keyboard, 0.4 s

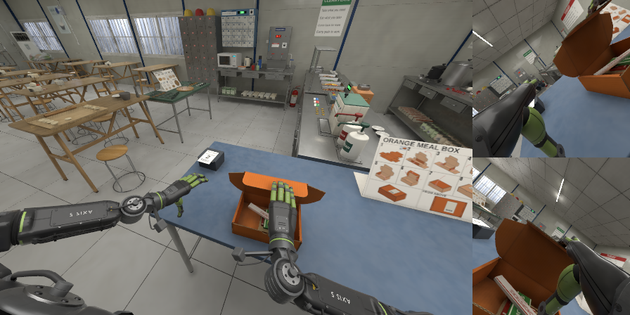R 125 459 319, 14 68 72, 13 -73 67, 96, tips 15 -36 106, 21 129 108, 4 131 108, -13 130 105, -30 121 88. L -166 515 406, 34 86 38, -56 51 -65, 96, tips 15 36 106, 21 -130 107, 4 -131 108, -13 -131 104, -30 -124 85. Base. Camera 627, 0 61 79, 100 0 0

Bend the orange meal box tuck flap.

R> a4 f25 s19 k8 j1 index 0 1 -2
